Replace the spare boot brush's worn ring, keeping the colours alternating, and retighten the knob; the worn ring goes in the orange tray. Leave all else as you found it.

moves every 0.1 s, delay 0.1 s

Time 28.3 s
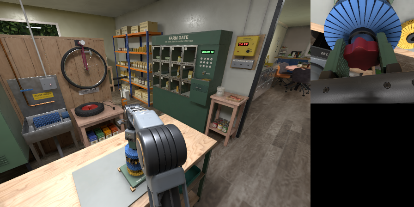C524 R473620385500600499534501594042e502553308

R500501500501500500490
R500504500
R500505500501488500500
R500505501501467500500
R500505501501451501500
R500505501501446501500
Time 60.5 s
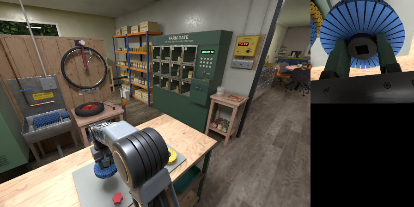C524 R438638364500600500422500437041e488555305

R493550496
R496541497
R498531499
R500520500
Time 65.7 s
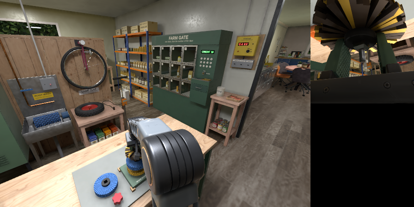C524 R472621388487593535406500465041e507548295

R500455501
R502460507
R504468516500502500500
R508484533500503500500
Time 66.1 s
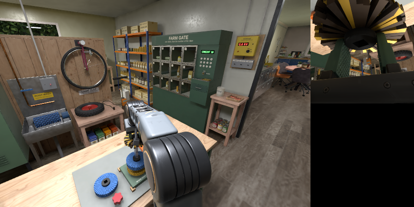C524 R473604391488593535406500466041e507548294

R511499547500504500500
R513512553500504500500
R513519551501504500500
R513524549501504500500
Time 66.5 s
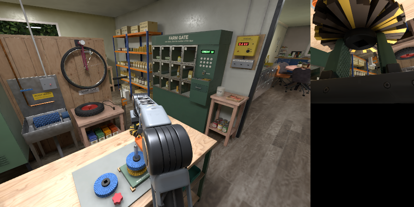C524 R478607412490593535404500472041e504555312

R512528548501504500500
R511532546501503500500
R511535544501503500500
R510539541501504500500
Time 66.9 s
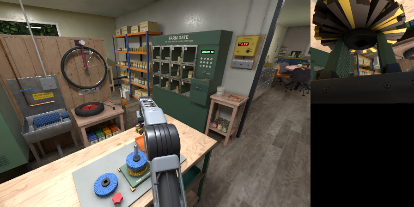C524 R483620432491593536403500477041e503567330

R509542537501504500500
R508546532501504500500
R506549526500504500500
R504551517500503500500
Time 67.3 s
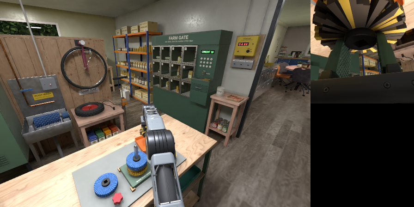C524 R487639445493593536402500483041e503584343

R502549509501502500500
R501539504501502500500
R500529501
R500519500
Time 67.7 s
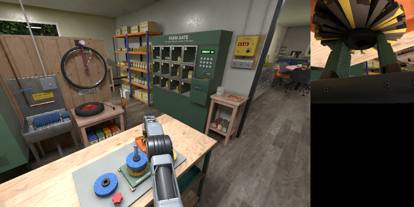C524 R487657448494593537401500485041e503591347

R500512499500500500521
R500506499
hold
hold
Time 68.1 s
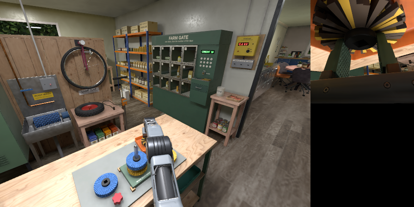C524 R487660448494593537401500485046e503592348

hold
hold
hold
hold
R500492500
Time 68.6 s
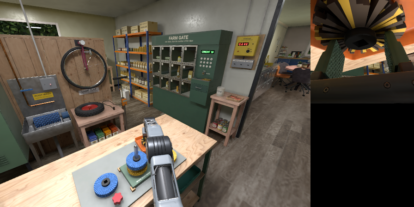C524 R487660448494593537401500485062e503592348

R501483499499499500500
R508474490496494499500
R517472480493490498500
R526475469491487498500
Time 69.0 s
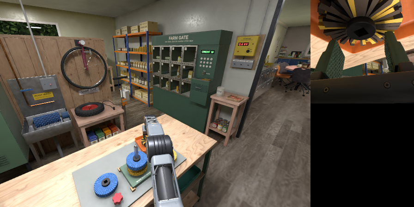C524 R490652445493594533402500480062e505586345

R532482461490486497500
R537489458490485497500
R538494457489485496500
R538500457489485495500
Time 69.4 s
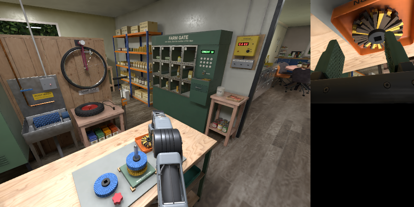C524 R503645429492598519408500460062e512573336

R537505457490485495500
R533511463491487495500
R526516471493489495500
R516517482495492496500
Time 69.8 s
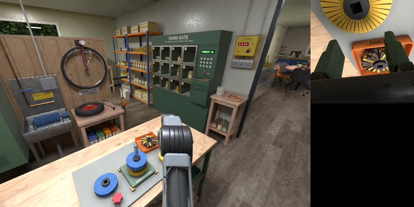C524 R518648412497600504418500442062e516567331

R507513491497495497500
R502507497
R500503499499499500500
hold
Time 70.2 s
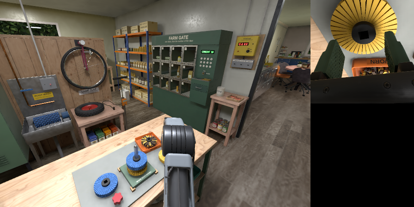C524 R521652409500600501422500437062e517567331

hold
R498506502
R497513503
R497518503
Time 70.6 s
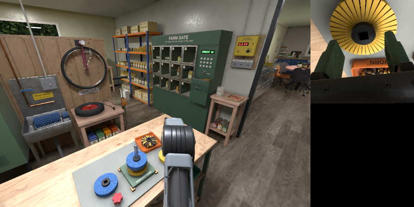C524 R521654409500600500422500437062e516569332

R498519501
R499516500
R500511500
hold
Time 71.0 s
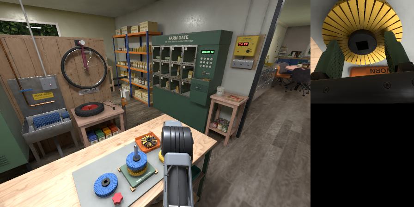C524 R520661410500600500423500437062e516571335

R500502500
R500500500
R500500500500500500468
hold
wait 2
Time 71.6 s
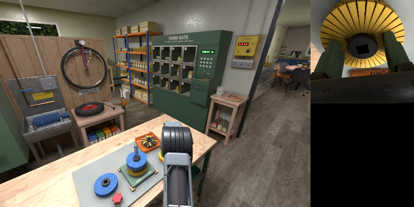C524 R520662410500600500423500437062e516571335

hold
hold
hold
hold
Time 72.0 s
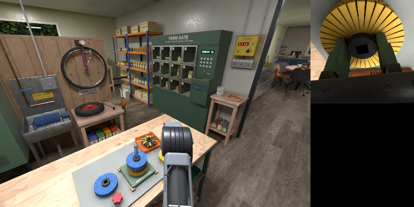C524 R520662410500600500422500437041e516571335

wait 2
R500491500
R500480500
R498464499
R495452497
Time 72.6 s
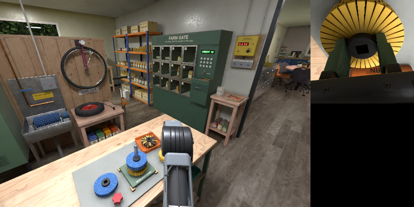C524 R520657409500600500422500437041e516568332

R490445494
R486445492
R480447489
R475450487
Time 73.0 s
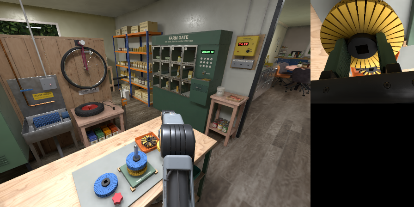C524 R515634407500600500422500437041e514561323

R470454484
R466458482
R462463480
R458468478
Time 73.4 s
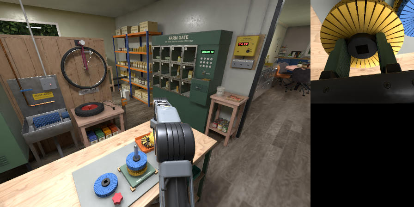C524 R502614400500600500422500437041e509555314

R455474477
R454481476
R456492477500499500500
R462501480
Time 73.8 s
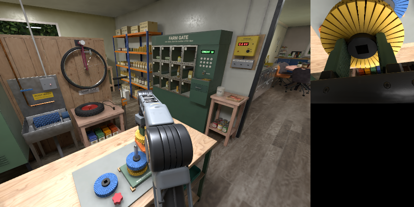C524 R482604390500600500422500437041e504552307

R475509487
R489511494
R497507499
hold
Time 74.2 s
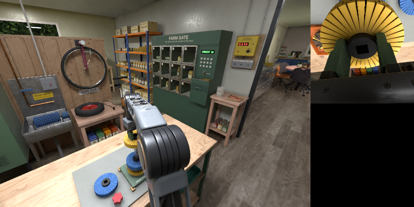C524 R473608385500600500423500436041e503552305

R500500500
hold
R500501500
R500504500
R500509500
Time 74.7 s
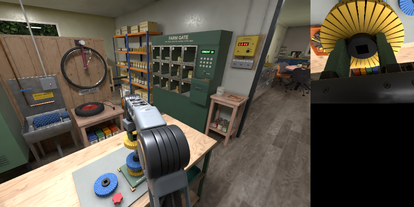C524 R473609385500600500423500436041e503552305

R500512501
R500514500
R500515500
R500518500
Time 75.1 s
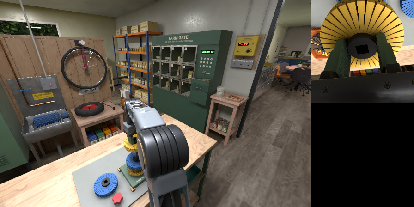C524 R473615385500600500423500436041e503552306

R500525500
R500532500
R500533500
R500530501500501500500
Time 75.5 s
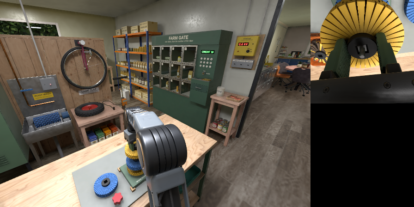C524 R473627385500600500423500436041e502553308

R500523500
R500515500
hold
R500501500
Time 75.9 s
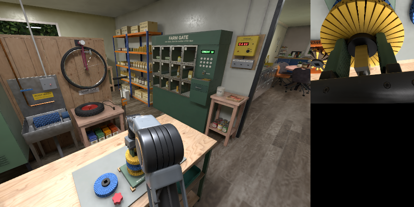C524 R473634385500600500422500437041e501554310

hold
hold
R500501500500500500521
hold
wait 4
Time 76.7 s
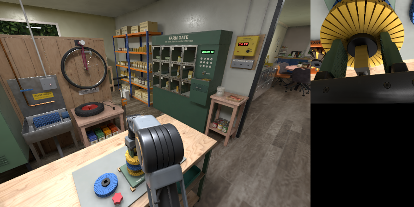C524 R473634385500600500422500437060e501554310

hold
hold
R500497500
R500490500
R500478500
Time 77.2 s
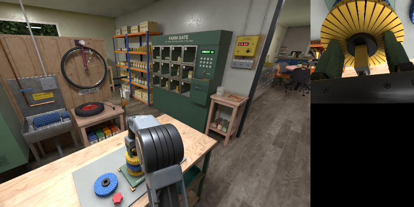C524 R473632385500600500422500437062e501554310

R500466500
R499459499
R498458498
R491465493
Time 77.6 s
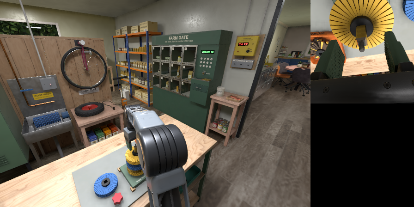C524 R473616385500600500422500437062e502552306

R481479487
R471497481
R465514477
R463526475
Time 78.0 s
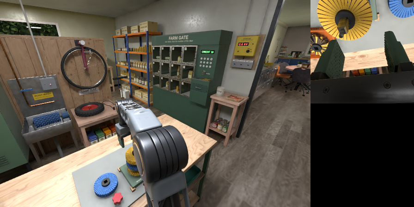C524 R462614377500600500422500437062e500551302

R465532476
R468535478
R470538480
R471541481500500500500
